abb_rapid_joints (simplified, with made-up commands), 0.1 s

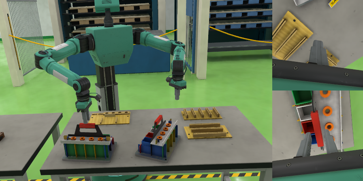R joints 84 54 -99 76 -90 75 -30, 664 -444 211, 0 1 -100, 79 -61 0, 28. L joints 79 20 -85 61 81 -85 -45, 741 134 230, -1 -2 -100, -100 -7 1, 0. Torso joints 836. Base. Camera 1870 -774 815, -83 45 -34, 49 87 -5
T_ROB_R: MoveAbsJ [83.7,54.0,-98.7,76.2,-90.2,75.4,-29.8], v10, fine, tool0;
T_ROB_R: g_MoveTo 28.3;
T_ROB_L: MoveAbsJ [78.8,20.0,-85.3,61.4,81.3,-85.0,-44.9], v10, fine, tool0;
T_ROB_L: g_MoveTo 0.0;
Set_torso [835.9];
Set_base [0.0,0.0,0.0];

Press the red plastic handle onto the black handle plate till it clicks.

T_ROB_R: MoveAbsJ [87.2,56.2,-97.6,80.5,-90.0,80.1,-27.9], v300, fine, tool0;
T_ROB_R: g_MoveTo 68.4;
T_ROB_L: MoveAbsJ [78.8,20.0,-85.3,61.5,81.3,-85.0,-44.8], v10, fine, tool0;
